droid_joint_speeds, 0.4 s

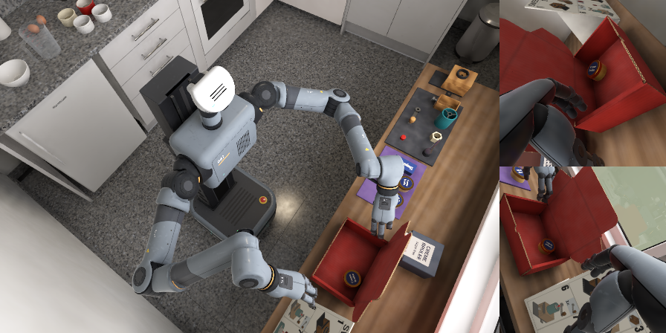R joints 44 76 -10 122 80 -88 13, 544 -263 250, 12 -17 -98, 84 54 1, 96, tips 17 -13 122, 29 106 123, 6 107 125, -18 107 121. L joints 56 52 -39 99 77 -64 -27, 669 117 107, 31 4 -95, -33 94 -7, 70, tips 17 -4 124, 27 -90 125, 6 -90 125, -13 -40 66. Torso joints 533. Base. Camera 535 -339 1175, -31 30 -90, 79 61 -6

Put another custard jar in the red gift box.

[0.00, 0.00, 0.00, 0.00, 0.00, 0.00, 0.00, 0.00, 0.000, 0.000, 0.000, 0.000, 0.000, 0.000, 0.000, 0.000, 0.000, 0.000, 0.000, 0.000, -0.26, 0.36, 0.19, -0.01, 0.21, 0.07, -0.25, 0.27, 0.000, 0.000, 0.000, 0.000, 0.000, 0.000, 0.000, 0.000, 0.000, 0.000, 0.000, 0.000, 0.001, 0.000, 0.000, 0.000]
